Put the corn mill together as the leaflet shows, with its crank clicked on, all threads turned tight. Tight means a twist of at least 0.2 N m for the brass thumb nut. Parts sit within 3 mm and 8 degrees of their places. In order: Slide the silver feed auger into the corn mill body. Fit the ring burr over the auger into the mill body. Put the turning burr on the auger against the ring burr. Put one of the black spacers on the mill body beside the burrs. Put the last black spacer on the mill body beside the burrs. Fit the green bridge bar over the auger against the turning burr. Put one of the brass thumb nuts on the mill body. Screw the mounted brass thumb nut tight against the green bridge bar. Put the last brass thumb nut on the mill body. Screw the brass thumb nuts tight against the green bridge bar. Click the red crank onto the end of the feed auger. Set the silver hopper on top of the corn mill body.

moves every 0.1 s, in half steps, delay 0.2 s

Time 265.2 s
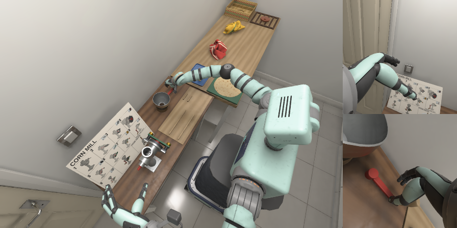C559 R499731447513597519417500556044t512511604i518568605m503568605e584665422 L471616262480550584597522510081t513510603i518411604m503411605e529658189

R508542507501502502500t501512500i500489500m500489500
R509546509t500512500i500488500m500489500
R507538510t500511500i500489500m500489500
R505524506t500504500i500497500m500498500e492510493
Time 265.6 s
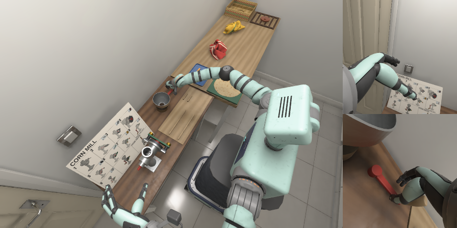C559 R500737448513597519418500557030t513518604i518561605m503561605e584668422 L471616262480550584597522510081t513510603i518411604m503411605e529658189

R505508502t501508498i499494498m500497499
R504500500t502521492i499486495m500493497
Rt504532484i499478491m501488496
Rt504532483i499478490m501489496
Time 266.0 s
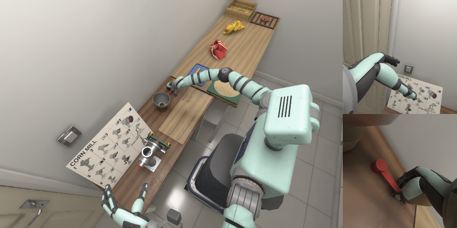C559 R501742449513597519418500557015t513526604i518553605m503555604e583670421 L471616262480550584597522510081t513510603i518411604m503411605e529658189

Rt505532482i500477489m501489495
Rt505532483i502476489m500489495
Rt504532483
hold
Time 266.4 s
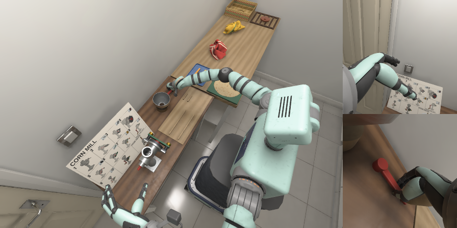C559 R501742450513597519418500557011t514528603i517552605m504553604e583671421 L471616262480550584597522510081t513510603i518411604m503411605e529658189

R502496499
R502490499
R503484501
R504472500498498501500
